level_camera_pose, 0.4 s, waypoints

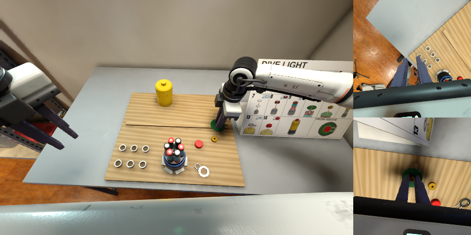R 179 487 312, 0 100 0, -7 0 -100, 15. L -273 299 148, -1 100 0, 60 0 80, 25. Base. Head -2 55. Camera 1324, 0 82 57, 100 0 0
R545622328500600500493500400015 L432575287499600500560500580025 B500500500 E500500

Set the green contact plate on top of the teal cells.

R525596312500600500504500400012 E501500
